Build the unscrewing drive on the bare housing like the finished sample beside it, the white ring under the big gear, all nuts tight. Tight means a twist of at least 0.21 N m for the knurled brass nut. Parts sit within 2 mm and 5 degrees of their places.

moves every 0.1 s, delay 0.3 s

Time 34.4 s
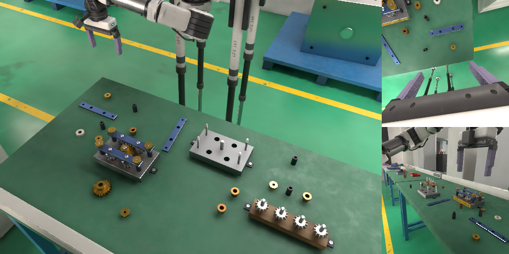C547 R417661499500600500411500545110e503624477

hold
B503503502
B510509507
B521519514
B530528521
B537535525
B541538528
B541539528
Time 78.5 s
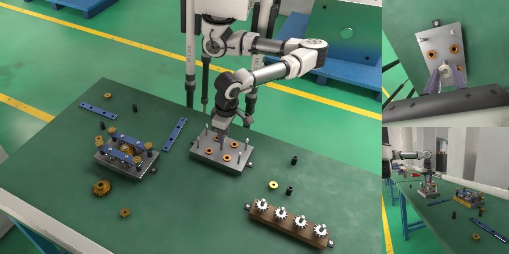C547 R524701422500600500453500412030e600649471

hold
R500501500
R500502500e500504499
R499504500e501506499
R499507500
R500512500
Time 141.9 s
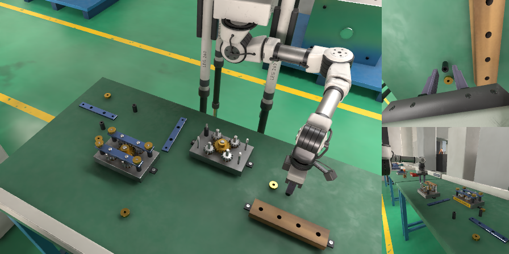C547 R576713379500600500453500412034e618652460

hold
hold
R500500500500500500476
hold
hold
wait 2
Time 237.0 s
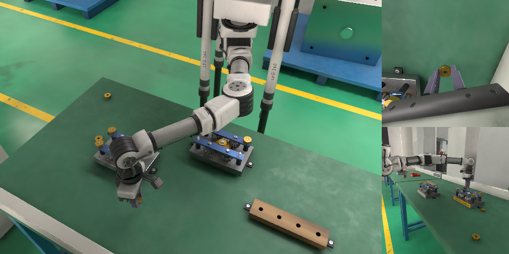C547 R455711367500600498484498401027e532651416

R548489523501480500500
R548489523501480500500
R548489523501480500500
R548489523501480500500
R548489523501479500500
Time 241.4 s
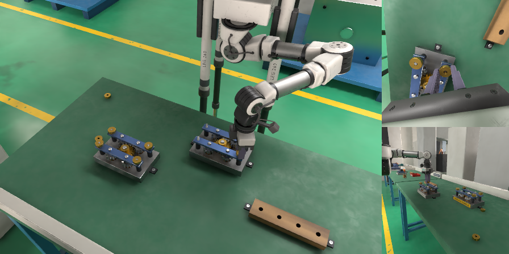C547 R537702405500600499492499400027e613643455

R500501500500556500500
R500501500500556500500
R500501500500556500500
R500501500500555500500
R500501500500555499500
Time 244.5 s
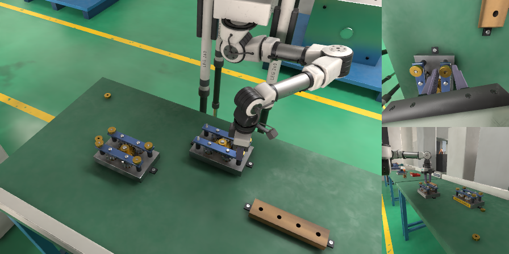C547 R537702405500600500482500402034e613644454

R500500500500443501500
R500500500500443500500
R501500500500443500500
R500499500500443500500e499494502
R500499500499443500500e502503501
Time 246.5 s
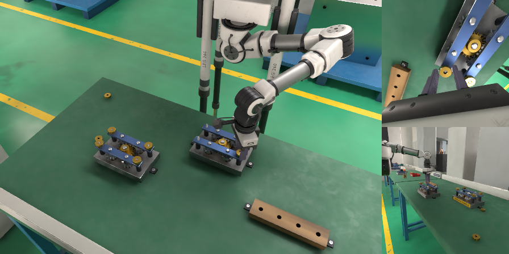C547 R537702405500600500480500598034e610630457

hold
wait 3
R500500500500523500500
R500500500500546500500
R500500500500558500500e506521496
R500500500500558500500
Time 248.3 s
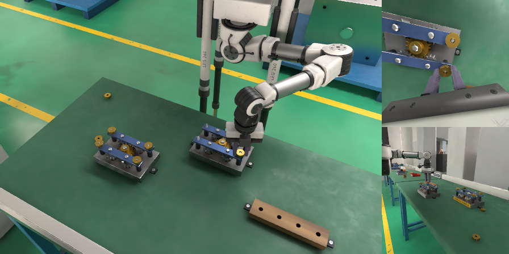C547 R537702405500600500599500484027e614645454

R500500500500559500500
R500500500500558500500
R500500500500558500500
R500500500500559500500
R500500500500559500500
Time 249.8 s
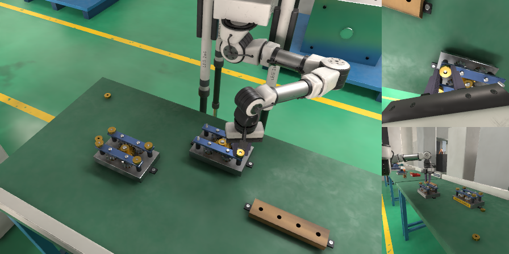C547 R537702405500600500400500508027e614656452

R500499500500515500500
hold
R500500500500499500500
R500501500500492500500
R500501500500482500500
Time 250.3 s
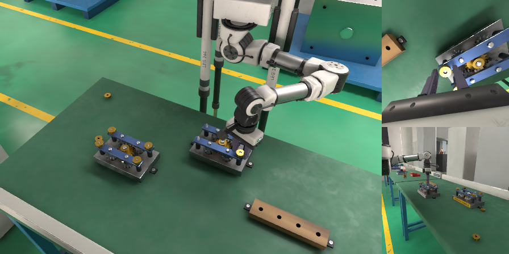C547 R537702405500600500431500573034e614659452

R500501500500466500500
R500501500500452500500
R500500500500445500500
R500500500500443500500
R500500500500443500500
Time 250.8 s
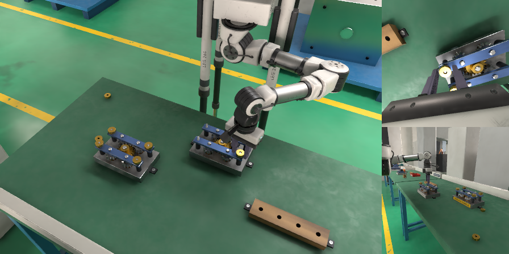C547 R537702405500600500416500554034e614658452

R500500500500443500500
R500500500500443500500
R500500500500442500500e501493502
R500500500500442500500
R500500500500443500500
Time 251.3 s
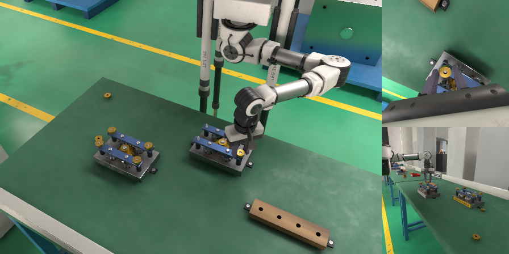C547 R537702405500600500408500460034e614653453

R500500500500443500500
R500500500499443500500
R500500500499443500500
R500500500500443500500
R500500500500443501500
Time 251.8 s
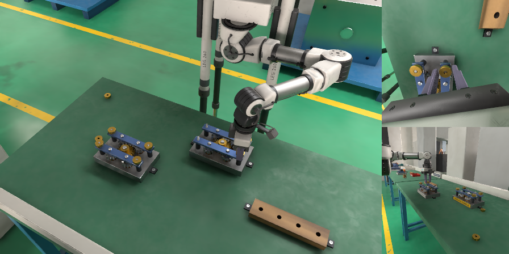C547 R537702405500600500475500403034e614648453

R500499500500443500500
R500500500500442500500
R500500500500442500500e498488502
R500500500499443500500
R500500500499443500500
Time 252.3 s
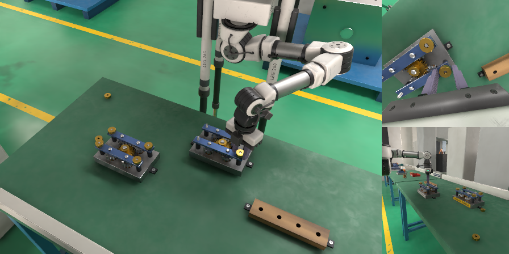C547 R537702405500600500575500434034e613641455

R500500500500443500500
R500500500500443500500e498489503
R500499500500443500500e501502500
R500500500500443500500
R500500500500443500500e500497501
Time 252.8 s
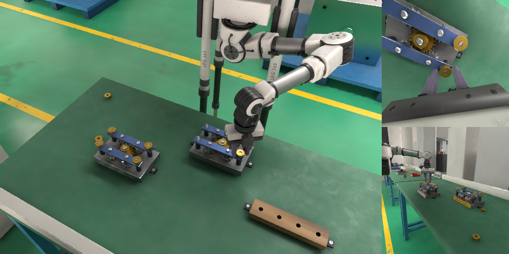C547 R537702405500600499596500527034e612634456

R500500500500443500500e501502500
R500500500500442500500
R500500500500446500500e498492502
R500500500500465500500
R500500500500486500500
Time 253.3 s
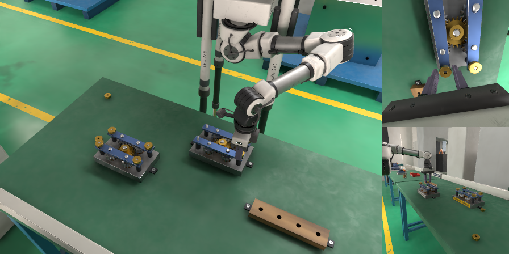C547 R537702405500600500539500592034e611633456

hold
R500500500500500500485
hold
hold
hold
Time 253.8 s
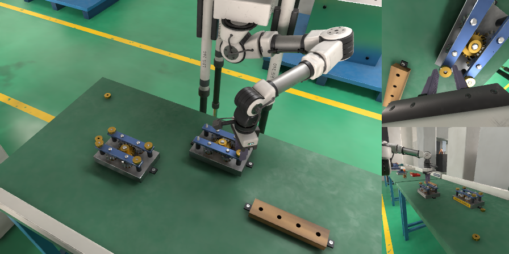C547 R537702405500600500478500598034e611631457

hold
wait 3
R500500500500523500490
R500500500500546500500
R500500500500558500500
R500500500500558500500
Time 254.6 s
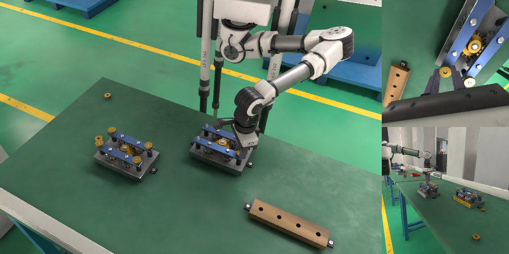C547 R537702405500600500478500598027e611631457

R500500500500558500500e504519496
R500500500500559500500
R500500500500559500500
R500500500500559500500
R500500500500559500500
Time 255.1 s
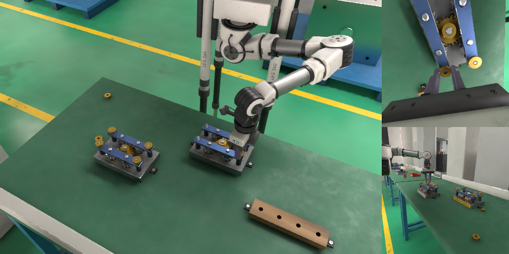C547 R537702405500600500563500577027e613639455

R500500500500559500500
R500500500500559500500
R500500500500559500500e500514497
R500500500500559500500
R500500500500558500500
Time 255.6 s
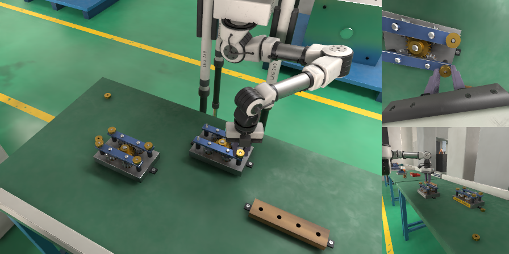C547 R537702405500600500599500485027e614646454

R500500500500558500500
R500500500500559500500
R500500500500559500500
R500500500500559500500
R500499500500559500500
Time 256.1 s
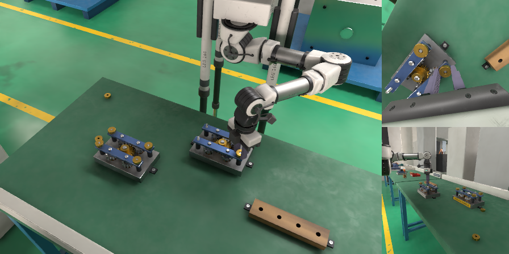C547 R537702405500600500539500408027e614652453

R500499500500559500500e498510497
R500499500500559500500
R500499500500559500500e500492501
R500499500500559500500
R500499500500558500500
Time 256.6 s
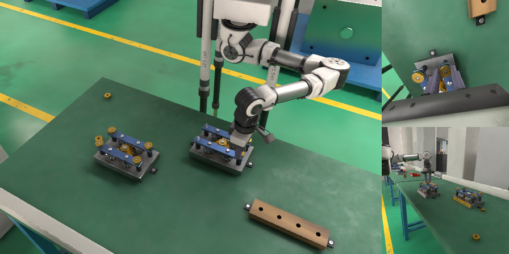C547 R537702405500600500450500413027e614657452

R500499500500558500500
R500499500500559500500
R500499500500559500500
R500499500500555500510
R500499500500536500507
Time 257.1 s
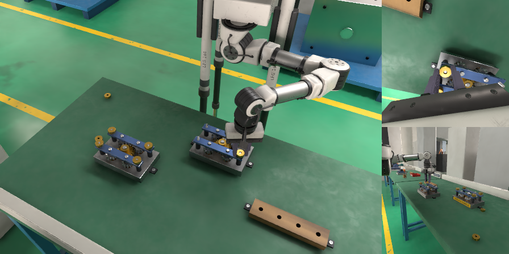C547 R537702405500600500400500508027e614657452

R500499500500515500500
hold
hold
hold
hold
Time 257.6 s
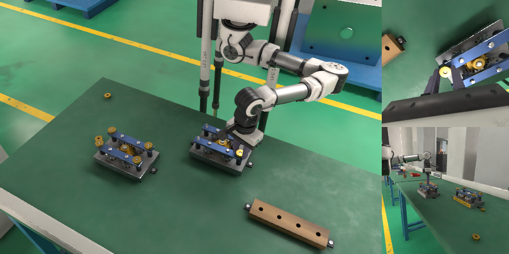C547 R537703405500600500431500573027e614660452

hold
R500500500500499500500
R500501500500493500500
R500501500500483500500
R500501500500466500500
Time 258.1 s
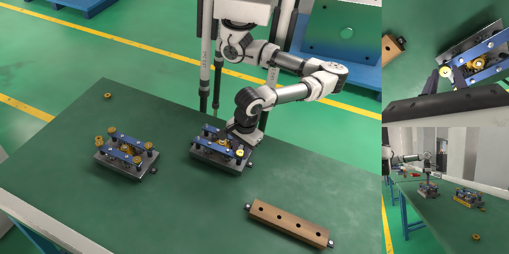C547 R537702405500600500431500573034e614660452

R500500500500452500500
R500500500500445500500
R500500500500443500500
R500500500500443500500
R500500500500443500500
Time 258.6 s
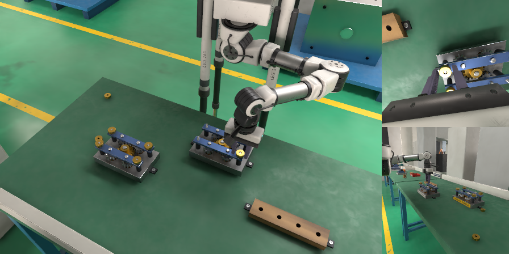C547 R537703405500600500407500537034e614658452

R500500500500443500500
R500500500500442500500
R500500500500442500500e501493502
R500500500500443500500
R500500500500443500500
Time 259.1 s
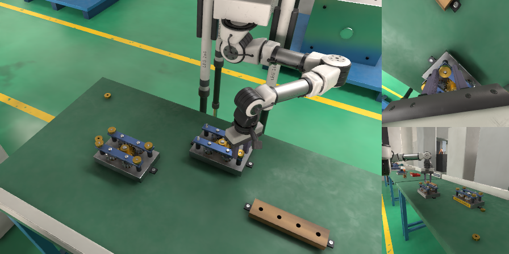C547 R537703405500600500413500451034e614653453

R500500500500443500500
R500500500499443500500
R500500500499443500500
R500500500500443500500
R500500500500443500500
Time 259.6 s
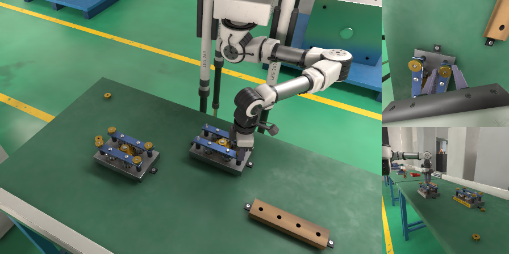C547 R537703405500600500494500400034e614648454

R500500500500443500500
R500500501500442500500e499489503
R500500500500442501500
R500500500499443500500
R500499500499443500500
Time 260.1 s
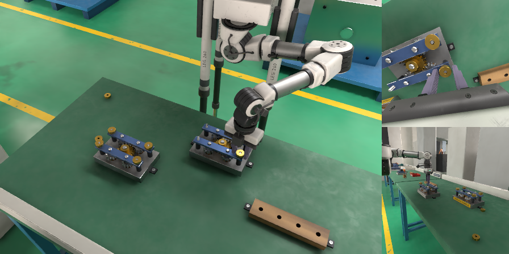C547 R537703405500600500586499449034e613641455

R500499500500443500500
R500500500500443500500e499495501
R500500500500443500500e501504499
R500500500500443500500
R500500500500443500500
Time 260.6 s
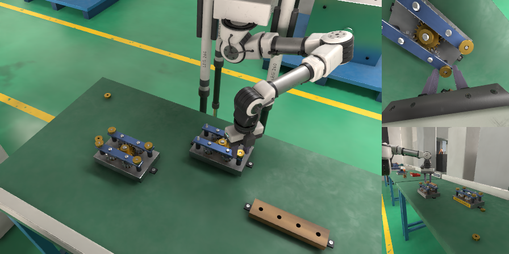C547 R537703405500600499593500537034e611633457

R500500500500443500500e500497501
R500500500500446500500e503505500
R500500499500465500500
R500500500500485500500
hold
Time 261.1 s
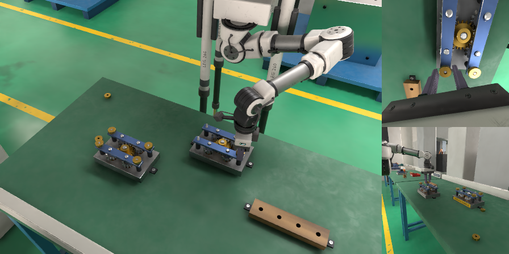C547 R537702405500600500510500599034e611631457

R501500500500500500485
hold
R500500500
hold
hold
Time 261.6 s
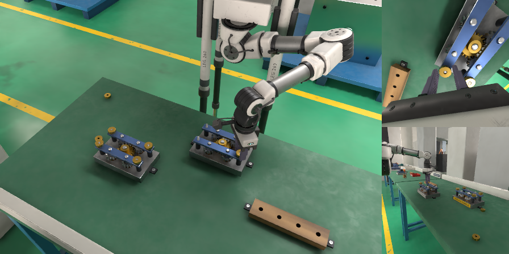C547 R537703405500600500478500598034e611632457

hold
hold
hold
R500500500500523500500
R500500500500546500500
R500500500500558500500
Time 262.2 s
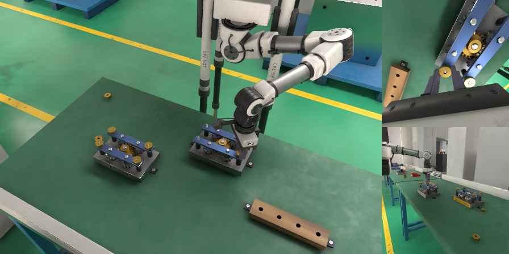C547 R537703405500600500479500598027e611632457

R500500500500558500500
R500500500500559500500
R500500500500559500500e502517496
R500500500500559500500
R500500500500559500500
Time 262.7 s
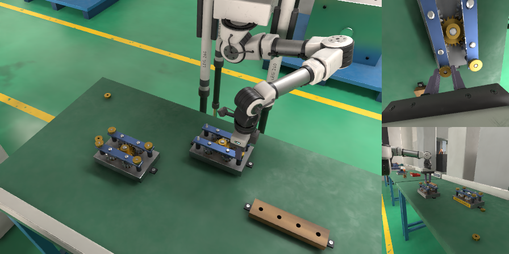C547 R537703405500600499556500583027e613638456

R500500500500559500500
R500500500500558500500
R500500500500558500500e501516497
R500500500500559500500
R500500500500559499500
